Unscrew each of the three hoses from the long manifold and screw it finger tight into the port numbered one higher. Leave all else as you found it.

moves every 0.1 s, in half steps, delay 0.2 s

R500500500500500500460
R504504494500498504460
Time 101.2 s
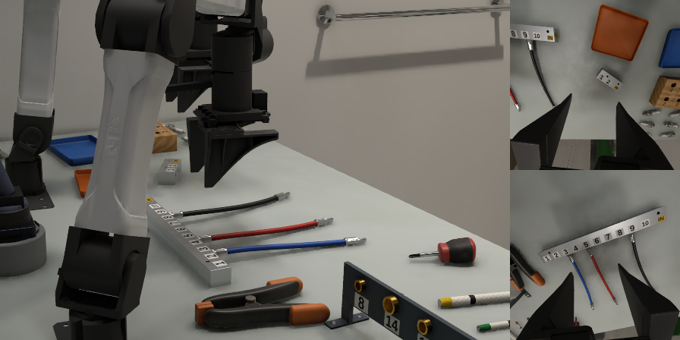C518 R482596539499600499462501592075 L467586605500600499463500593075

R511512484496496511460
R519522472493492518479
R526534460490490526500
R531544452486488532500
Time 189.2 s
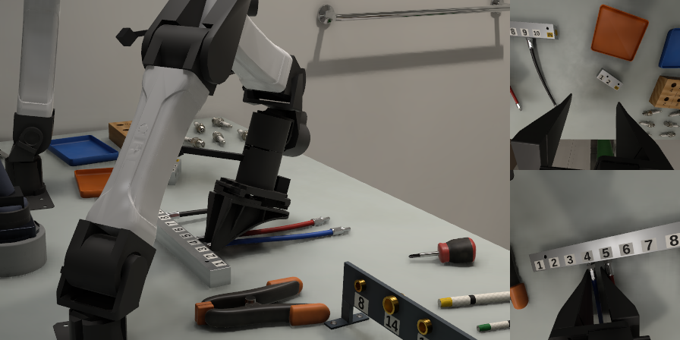C518 R485618530470594482448500585019 L467586605500600499463500593075

R496500502596496546500
R495502498565498531487
R500492500526500510500
R501490502491500493500
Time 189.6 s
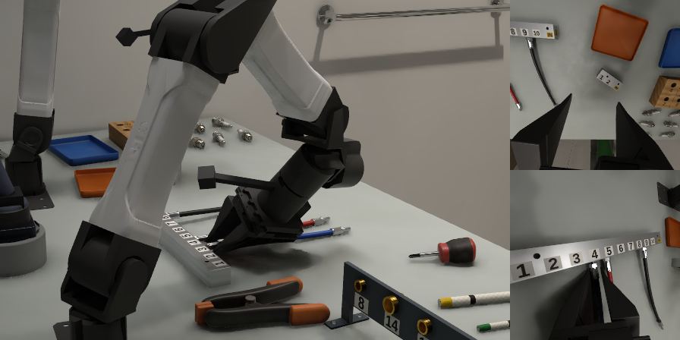C518 R485619530442573535458436565017 L467586605500600499463500593075

R501496502450502474500
R502502499412504453500
R502502499391504440500
R501500502387504435500
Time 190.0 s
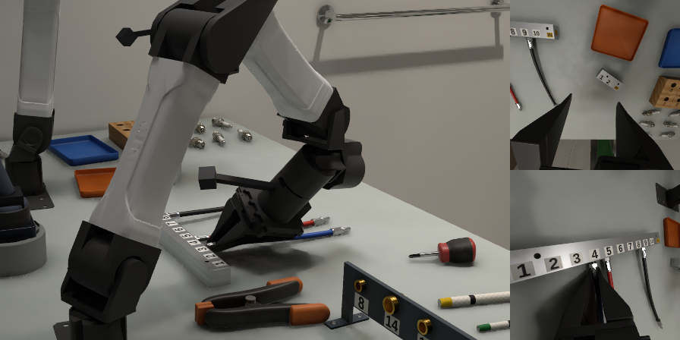C518 R485619530446579527456445571010 L467586605500600499463500593075

R501500502411504449500
R502498504439504465510
R501494506478504485509
R499490509512502503500
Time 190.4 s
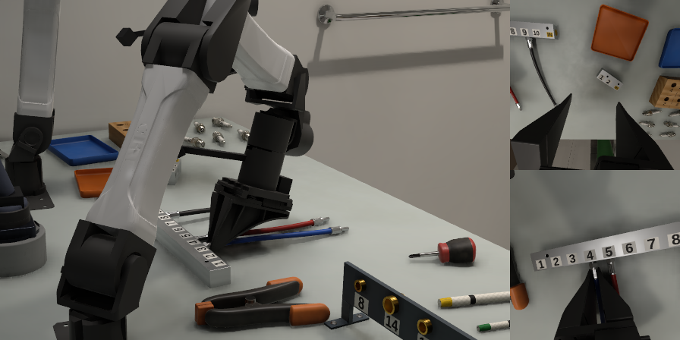C518 R485618529476593474448511585014 L467586605500600499463500593075

R499492509551500528500
R501494506590500546500
R502496506612500558500
R500498504617498559500
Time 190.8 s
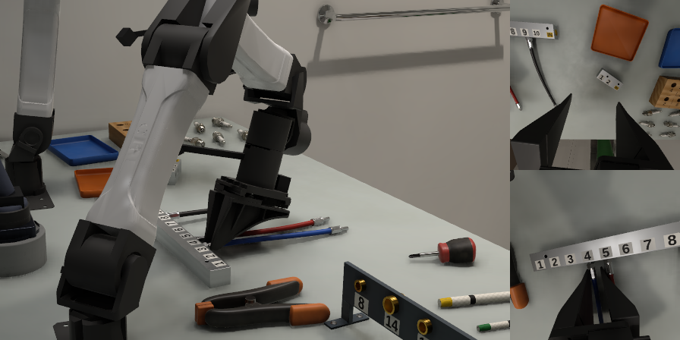C518 R485618530470594483448499586019 L467586605500600499463500593075

R496502502596496546500
R495502498565496531487
R501494497526500510500
R502492499491500493500
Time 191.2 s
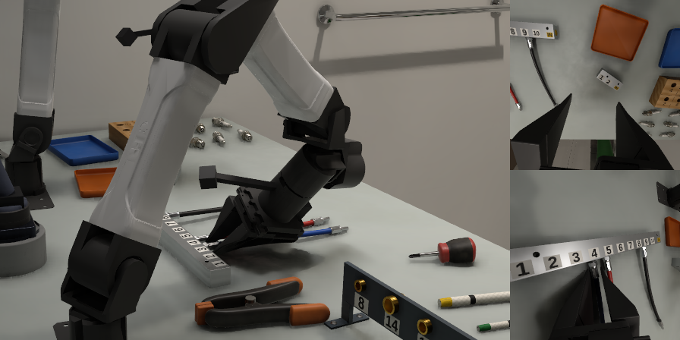C518 R485619531442573535459436565015 L467586605499600499463500593075

R501498497450502474500
R500504496412502453500
R501504497391504438500
R499502498385504434500
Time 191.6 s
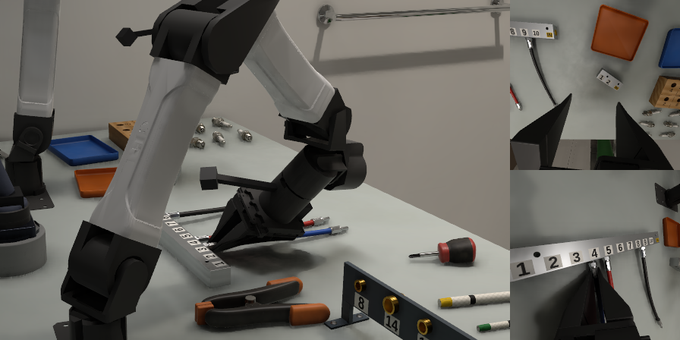C518 R485619530445579528456445571010 L467586605500600499463500593075

R498502501407504446500
R497502503438504463510
R496498506477504486509
R495494509511502506500
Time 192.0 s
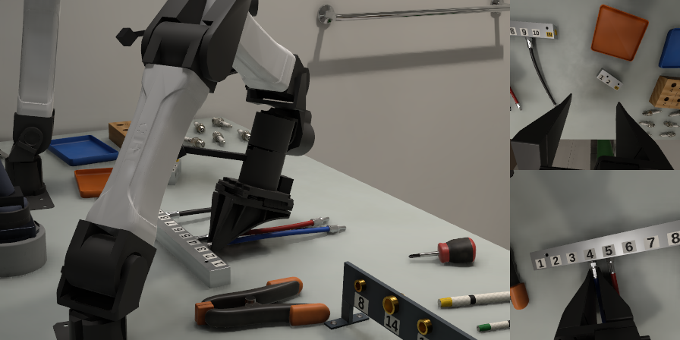C518 R486618529476594474448510585012 L467586605500600499463500593075

R498496510551500528500
R501496508588500547500
R501498508612500558500
R501498506619498560500
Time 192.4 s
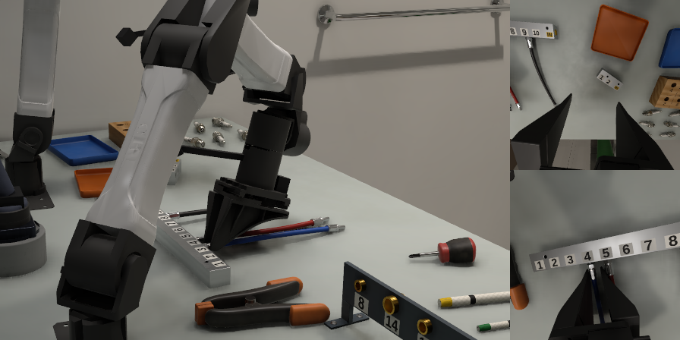C518 R485618530470594483448500586019 L467586605500600499463500593075

R497500503598496545500
R497500499567498530487
R500494500527498508500
R503490501490498491500
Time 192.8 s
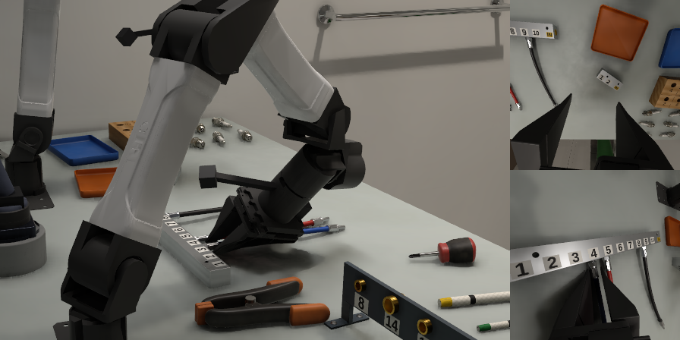C518 R485619531442573535459436565017 L467586605500600499463500593075

R503498501449500472500
R503504501414502452500
R503502501393504439500
R502500504387504435500
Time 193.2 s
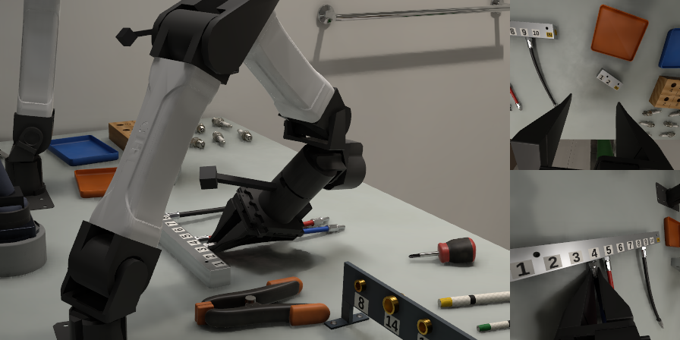C518 R485619530446579527456446571010 L467586605500600499463500593075

R501500506410504447500
R498500510441504464510
R497496512480504485509
R498490512515502504500
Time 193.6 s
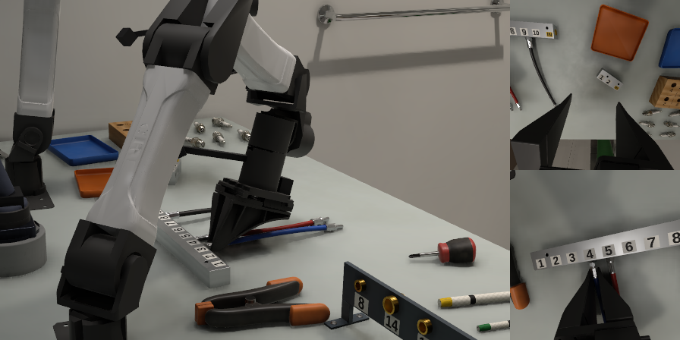C518 R486618529476593473448511585011 L467586605500600499463500593075

R497492508553500527500
R499492507590500546500
R499496507615498559500
R498500505619496560500
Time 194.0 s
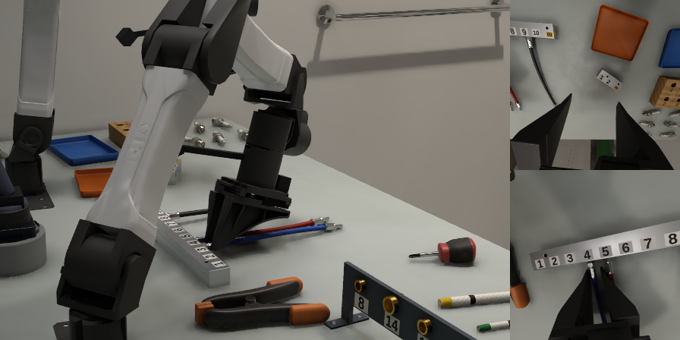C518 R485618530471594482448500586019 L467586605500600499463500593075

R496504502597496548500
R495504498568498532487
R498502496538500516500
hold
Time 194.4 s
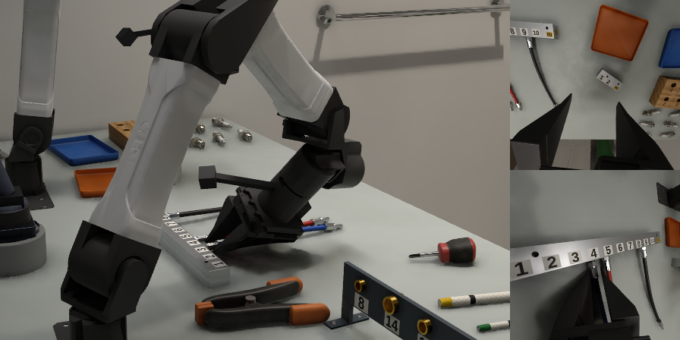C518 R485619531442573535459436565019 L467586605500600499463500593075

hold
hold
hold
R498496501491498495500
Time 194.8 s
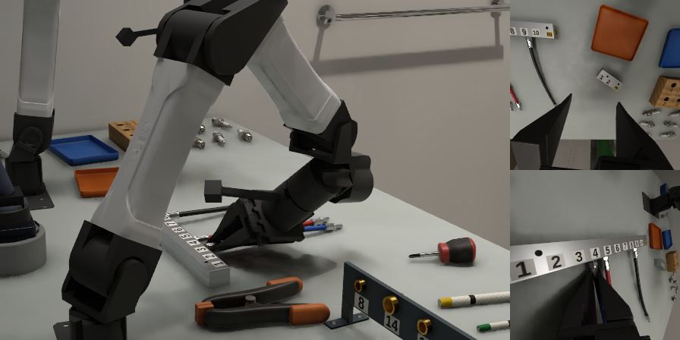C518 R485619530439567543462428558010 L467586605500600499463500593075

R501492502475500487500
R503500503441502469500
R505506502410502452500
R505506502391502438500
R503504503390504436500
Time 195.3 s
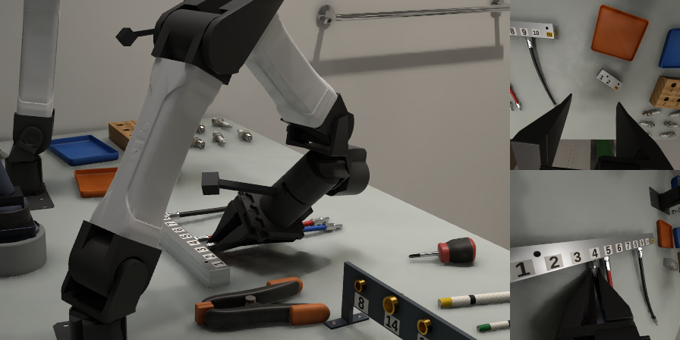C518 R485619530443575533458439567010 L467586605500600499463500593075

R504502505412504447500
R501502508442504462510
R500494511480504485509
R498488510515502504500
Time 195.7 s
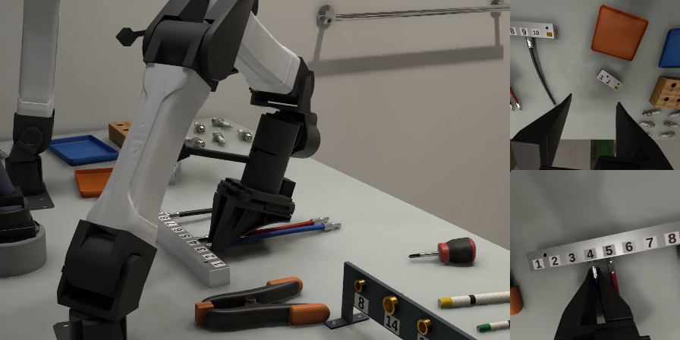C518 R486619529473594477448505585010 L467586605500600499463500593075

R498490510553500527500
R499492509590500546500
R497494508615500559500
R495498504619496558500
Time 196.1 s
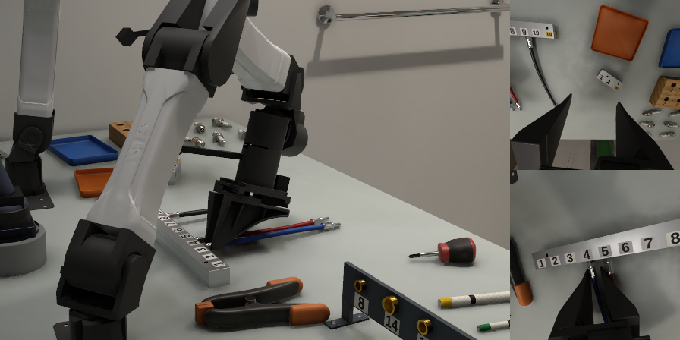C518 R485618530474594477448507585019 L467586605500600499463500593075

R494500501596496546500
R494500496565498529487
R500490500526500510500
R503488503491500493500
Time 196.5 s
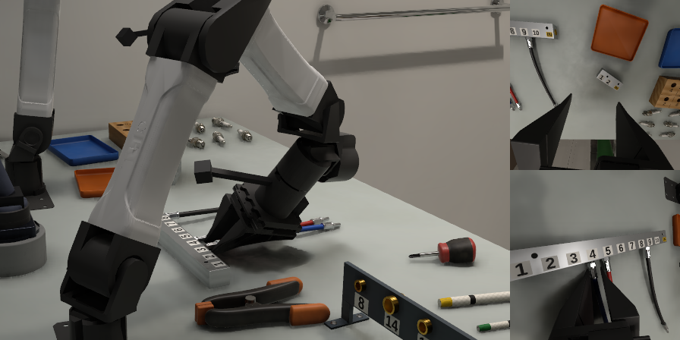C518 R485619530444576531457441568019 L467586605499600499463500593075

R505494502450502474500
R505502502414504452500
R504502500393504439500
R503500503390504436500
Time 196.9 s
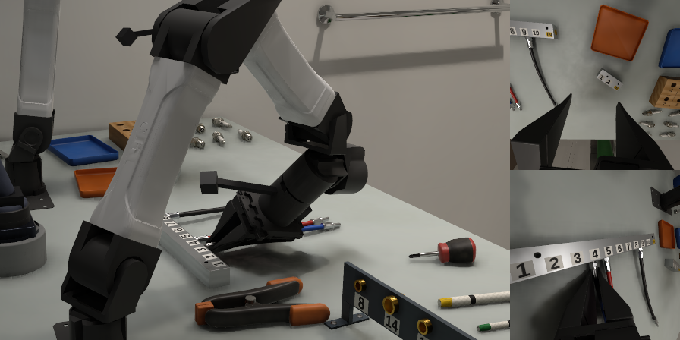C518 R485619530443576532457440567010 L467586605500600499463500593075

R502500504411504449500
R501500508441504464510
R500496511480504485509
R501490513515502504500
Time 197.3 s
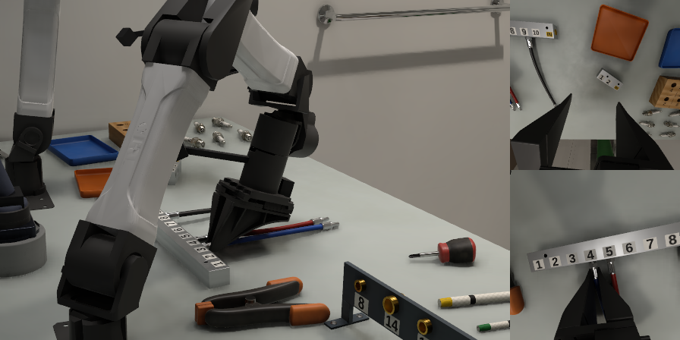C518 R485618529473594477448506585010 L467586605500600499463500593075

R500490511553500527500
R501492508590500546500
R499494507614500558500
R495498504619498560500
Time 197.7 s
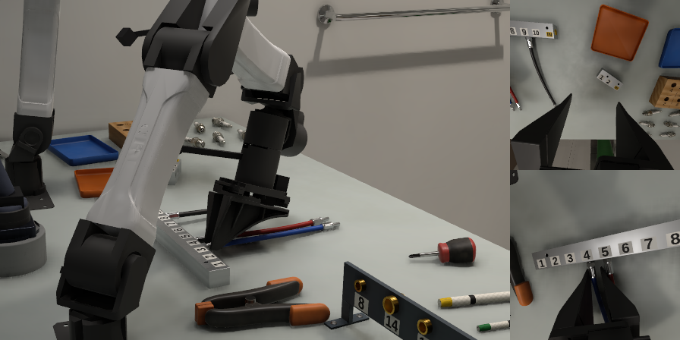C518 R485618530474594476448507585019 L467586605500600499463500593075

R491502499599496547500
R491502495568496532487
R499492498526500510500
R503488501491500493500
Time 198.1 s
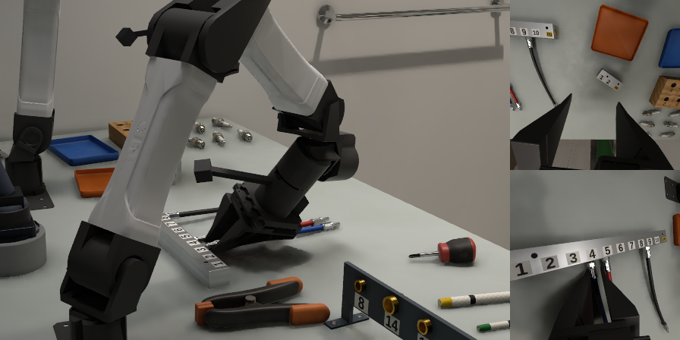C518 R485619530444576531457441568019 L467586605499600499463500593075

R504496500449502472500
R505502502414502452500
R507502501391504438500
R505500502388504437500
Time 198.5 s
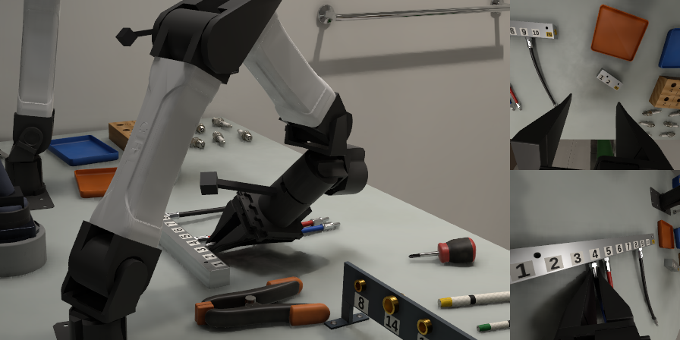C518 R485619530443575533458439567010 L467586605500600499463500593075

R504500505412504448500
R503500507442504462510
R501494513482502484509
R502490514514502503500
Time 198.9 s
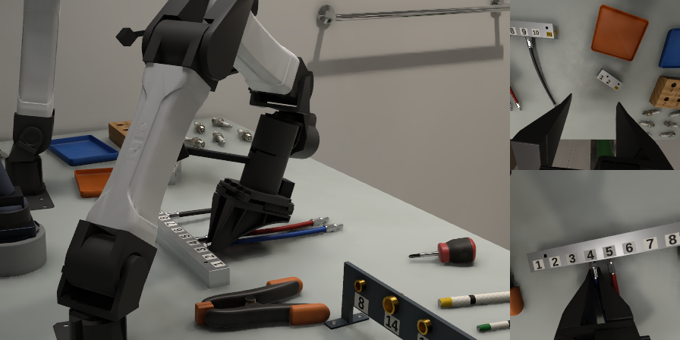C518 R485619529473593477448506585010 L467586605500600499463500593075

R500492511553500527500
R501494508590500546500
R499496507615500559500
R495496504619498560500
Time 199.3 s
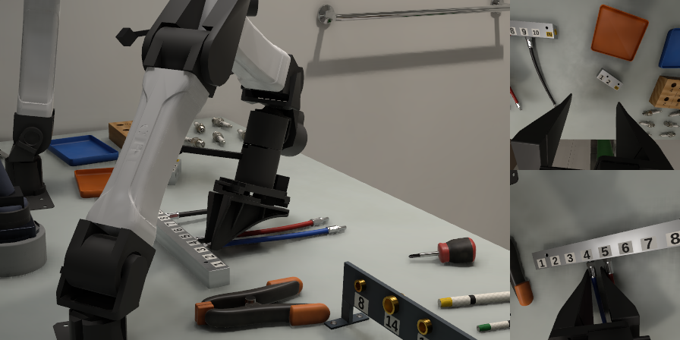C518 R485618530474594476448507585019 L467586605500600499463500593075

R491500499599496547500
R491500495565498529487
R499492498525500509500
R501488502490500491500
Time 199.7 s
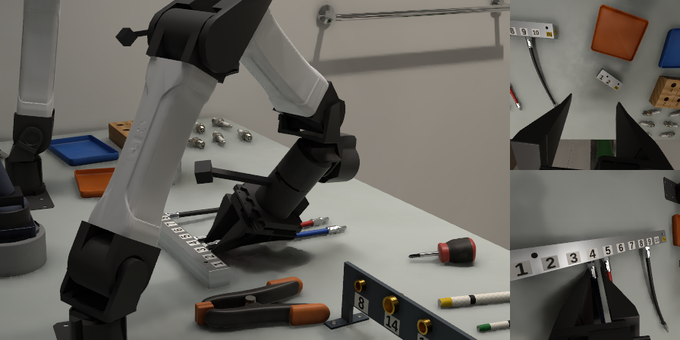C518 R485619530443576532458440568019 L467586605499600499463500593075

R503494501449500472500
R505502502412502453500
R503502503391502440500
R502500504388504437500
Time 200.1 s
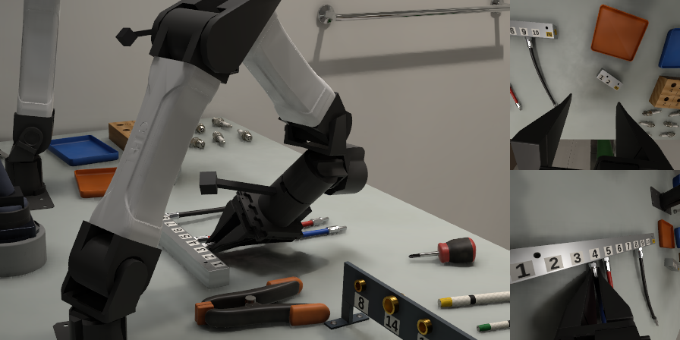C518 R485619530443576533458439567010 L467586605500600499463500593075

R501498506412504448500
R500498511443504464510
R499494513483502486509
R500488515515502504500
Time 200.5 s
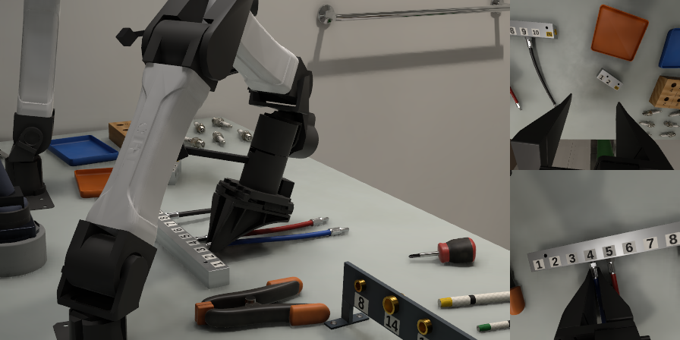C518 R485618529473594477448507585010 L467586605500600499463500593075

R498490510553500527500
R498492510590500548500
R497496508617500559500
R494500507619498560500
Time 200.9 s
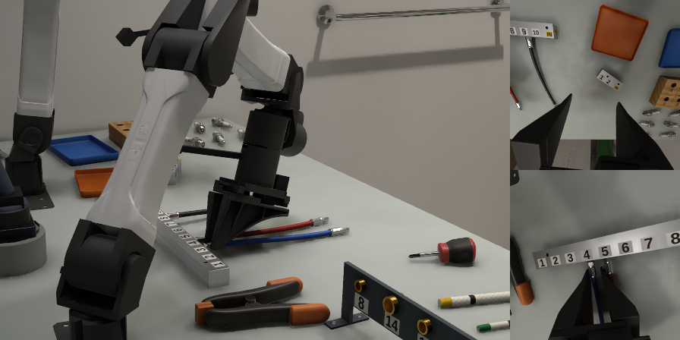C518 R485618530474594476448508585019 L467586605499600499463500593075

R493502503596496546500
R495502498568496532487
R498500496538500516500
hold
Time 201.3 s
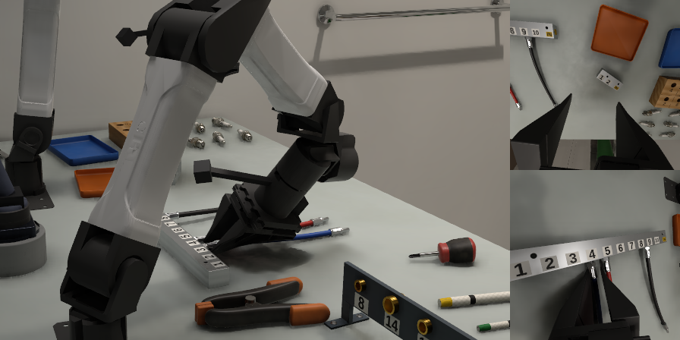C518 R484619530444576531457440568019 L467586605499600499463500593075

R497500497506500504500
hold
hold
R499494503492500497500
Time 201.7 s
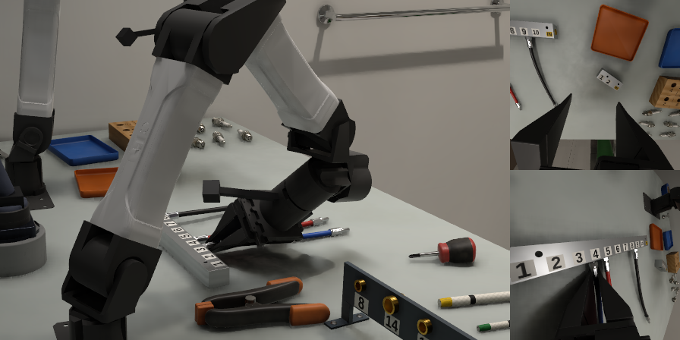C518 R485619530439567543461428558010 L467586605500600499463500593075

R501492506476500489500
R505498507442502471500
R507506506411504451500
R506506504391504438500
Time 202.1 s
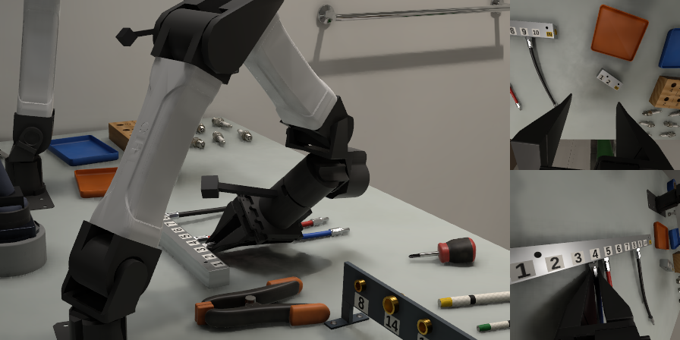C518 R485619530441572536459435564010 L467586605500600499463500593075

R504502505387506435500
R505502507410504447500
R502500510443504464510
R499494513482502484509
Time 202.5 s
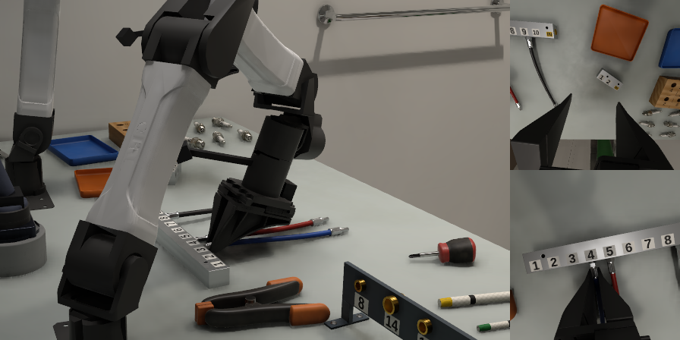C518 R485619529470594482448500585010 L467586605500600499463500593075

R500490515517502504500
R499490513555500526500
R499492509591500546500
R498494505615500559500
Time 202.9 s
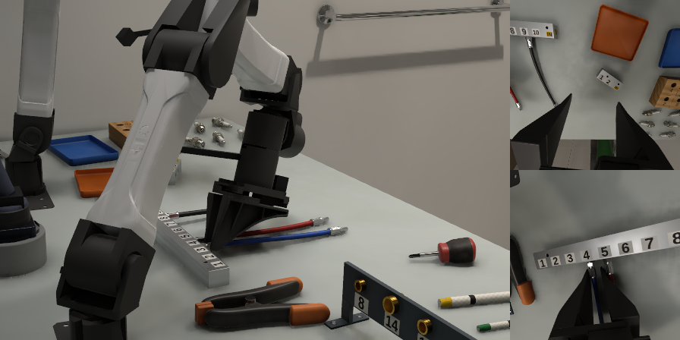C518 R485618529476593472448513585019 L467586605500600499463500593075

R494498502619498560500
R492502497596496546500
R491500495565498529487
R499492498526500510500
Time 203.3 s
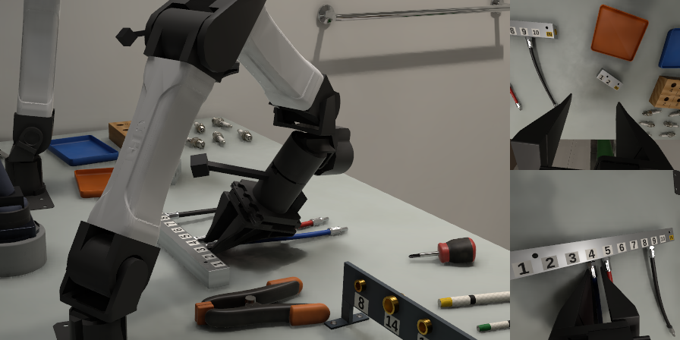C518 R485619530446580527456446571019 L467586605499600499463500593075

R501488502490500491500
R503494503449502472500
R505502502414502452500
R505502502393502439500
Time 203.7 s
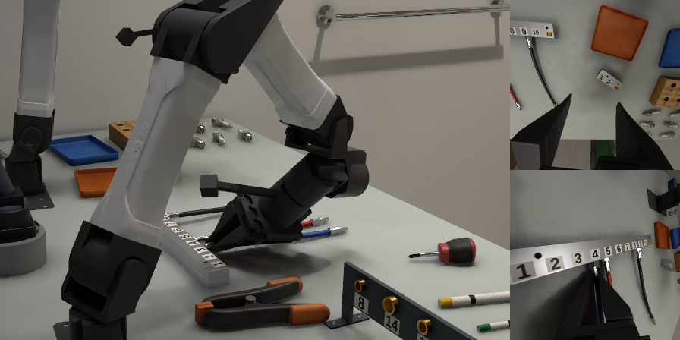C518 R484619530442573536459435564010 L467586605500600499463500593075

R505500502388504437500
R504500505410504447500
R503500507443504464510
R501496513480502485509
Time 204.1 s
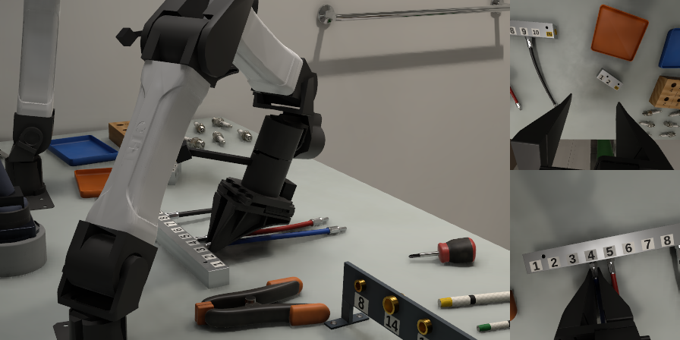C518 R485619529470594483448499585010 L467586605500600499463500593075

R502490514514502503500
R500494511553500527500
R501494508590500546500
R500496504614500558500
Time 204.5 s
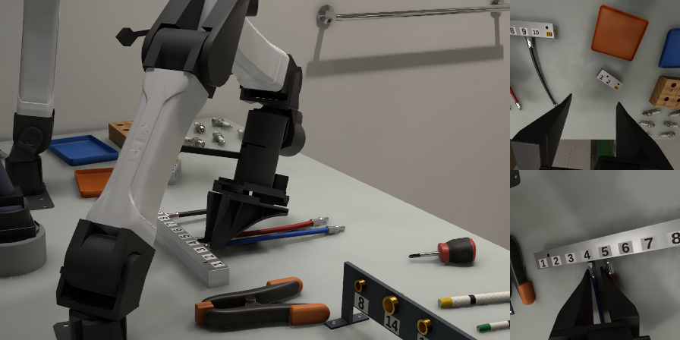C518 R485618529477593472449512585019 L467586605500600499463500593075

R496498502619498558500
R492500497596496546500
R492500497565496531487
R498492501526500510500
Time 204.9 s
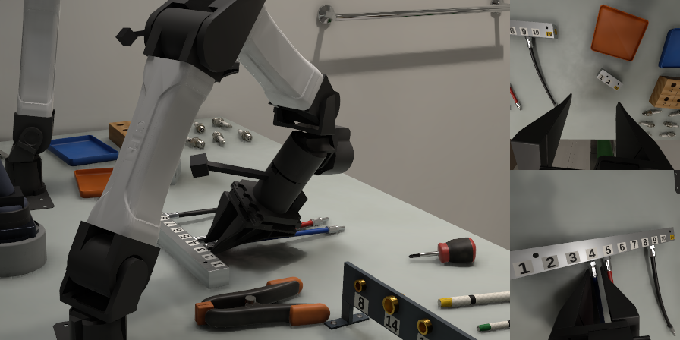C518 R485619530446580527456446571019 L467586605499600499463500593075

R501490506491500493500
R504498505450502474500
R505506507414504452500
R506506504391504440500
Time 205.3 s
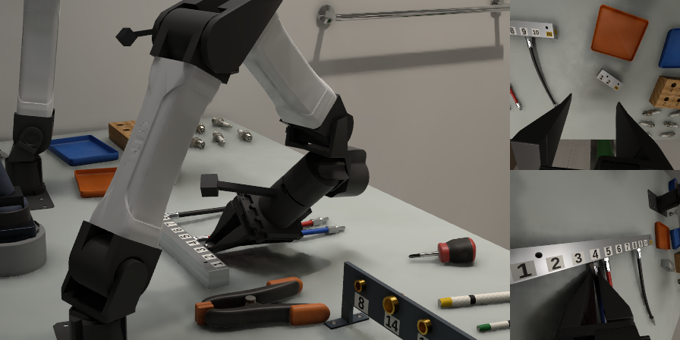C518 R484618530441573536459435564010 L467586605500600499463500593075

R504504505387504435500
R503502507410504447500
R502500510442504462510
R504496514482504484509
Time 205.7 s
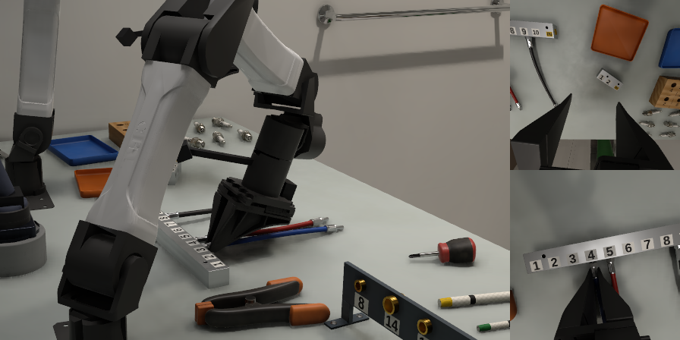C518 R485618529470594482448499585010 L467586605500600499463500593075

R502490514515502504500
R500492511553500527500
R502494510590500546500
R499494509616500557500
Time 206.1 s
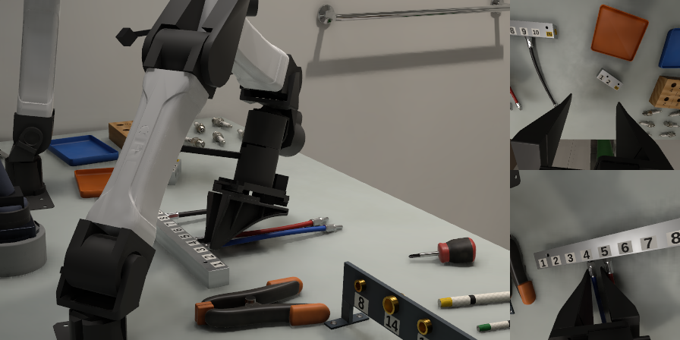C518 R485618529476593472449513585019 L467586605500600499463500593075

R496498506621498559500
R492500501599496547500
R492502497565496531487
R500494500526500510500
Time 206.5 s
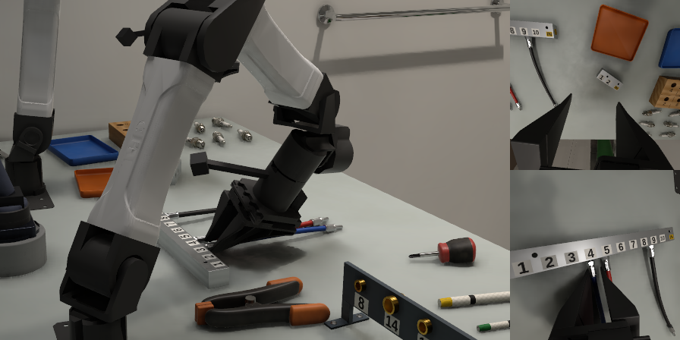C518 R485618530446580527456446572019 L467586605499600499463500593075

R502488504493502494500
R503496503451504473500
R505502502415504454500
R505502502391504438500
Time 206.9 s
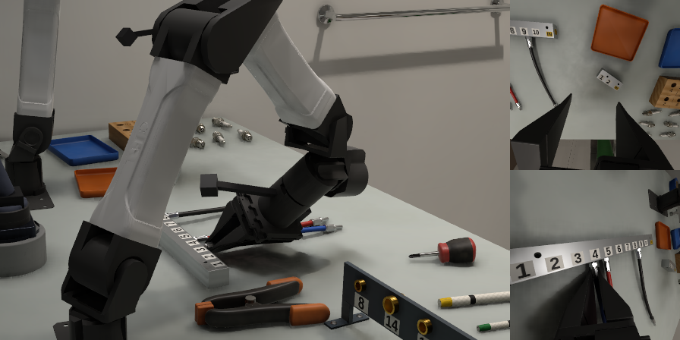C518 R484619530441573536459435564010 L467586605500600499463500593075

R505498502388504437500
R504498505410504447500
R503498507440504463510
R500492511482502484509
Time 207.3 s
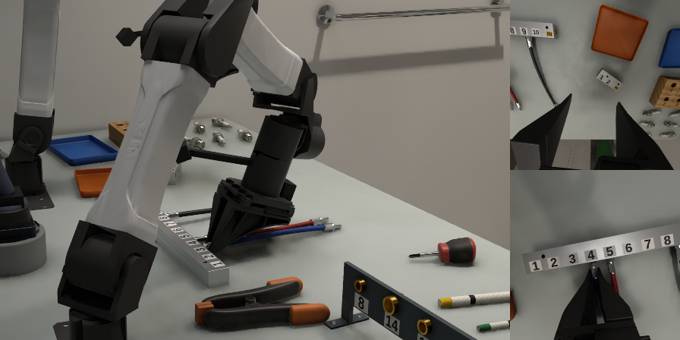C518 R485619529470594483448499585010 L467586605500600499463500593075

R501488513515502504500
R500490511555500526500
R501492508590500546500
R498496505614500558500
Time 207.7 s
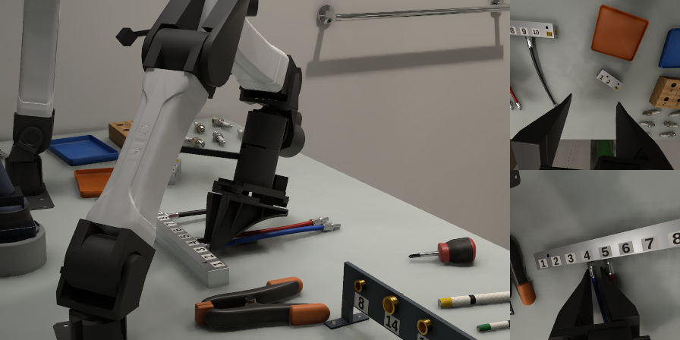C518 R485618529476593472449512585019 L467586605500600499463500593075

R496498502617498559500
R492500497596496546500
R491502495565496531487
R497498497537498515500
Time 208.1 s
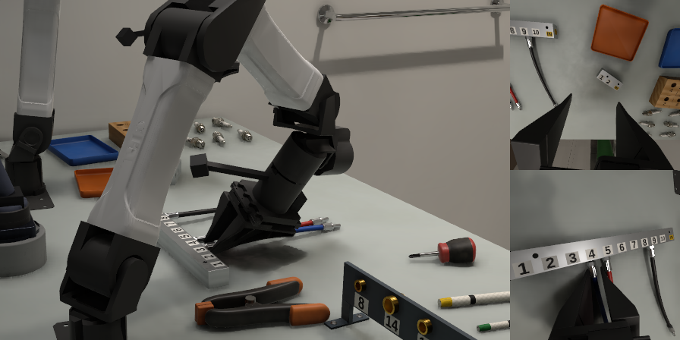C518 R485619530446580527456446571019 L467586605499600499463500593075

hold
hold
hold
hold
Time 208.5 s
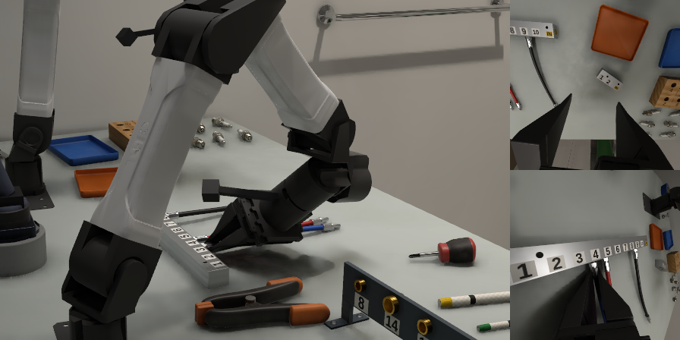C518 R485618530439567542461428558010 L467586605499600499463500593075

R498494501492500497500
R502492504477500488500
R506498504443502468500
R508504503411502451500
R508504503391502438500
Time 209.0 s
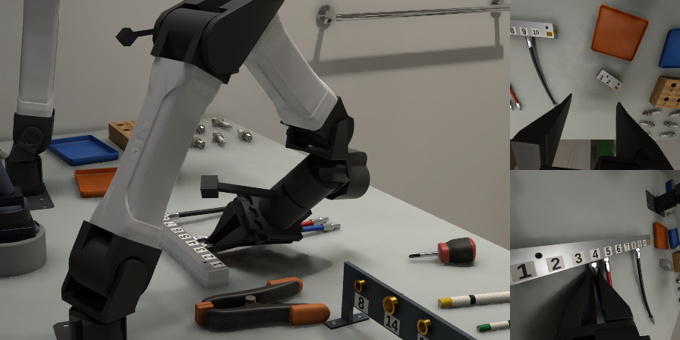C518 R484619530441572537460434564010 L467586605500600499463500593075

R508502503389504435500
R507502506409504446500
R506500508442504462510
R503496512479502483509
